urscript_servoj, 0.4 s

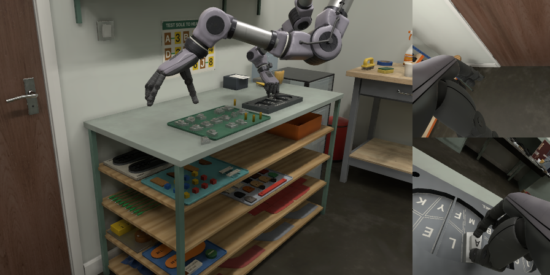R joints -14 43 55 73 -86 -157, 94 -565 889, 0 -1 -100, -52 86 -1, 8, tips 15 30 124, 22 62 126, 5 45 63, -12 43 56, -28 40 51. L joints 22 22 85 23 -70 -2, 592 424 1133, 0 0 -100, -100 0 0, 96, tips 15 12 123, 26 -105 124, 5 -106 125, -16 -106 122, -40 -102 103. Torso joints 727. Base. Camera 558 1398 1389, -5 -94 -35, -100 5 1
servoj([-0.2441, 0.7550, 0.9558, 1.2770, -1.5018, -2.7397]) # right
rq_move(234) # right
set_thumb([0.015, 0.030, 0.124]) # right
set_index([0.022, 0.062, 0.126]) # right
set_middle([0.005, 0.045, 0.063]) # right
set_ring([-0.012, 0.043, 0.056]) # right
set_little([-0.028, 0.040, 0.051]) # right
servoj([0.3835, 0.3924, 1.4778, 0.4036, -1.2227, -0.0379]) # left
rq_move(0) # left
set_thumb([0.015, 0.012, 0.123]) # left
set_index([0.026, -0.105, 0.124]) # left
set_middle([0.005, -0.106, 0.125]) # left
set_ring([-0.016, -0.106, 0.122]) # left
set_little([-0.040, -0.102, 0.103]) # left
set_torso([0.727])
set_base([0.000, 0.000, 0.0000])

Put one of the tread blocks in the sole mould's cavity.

servoj([-0.2388, 0.7522, 0.9536, 1.2730, -1.5006, -2.7394]) # right
rq_move(223) # right
set_thumb([0.015, 0.027, 0.124]) # right
set_index([0.022, 0.065, 0.126]) # right
set_little([-0.027, 0.040, 0.051]) # right
servoj([0.3849, 0.3926, 1.4771, 0.4039, -1.2232, -0.0382]) # left
